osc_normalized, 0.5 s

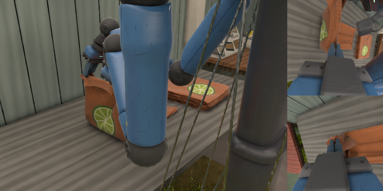R 600 10 255, 42 23 -88, 0 -97 -25, 7. L 413 20 271, 50 -38 -78, 0 -90 44, 6. Base. Camera -299 615 652, 62 -66 -42, -72 -69 0

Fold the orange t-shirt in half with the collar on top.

[0.003, 0.189, -0.004, 0.000, 0.000, 0.000, 0.87, -0.001, 0.184, -0.005, 0.000, 0.000, 0.000, 0.86, 0.000, -0.187, -0.002]
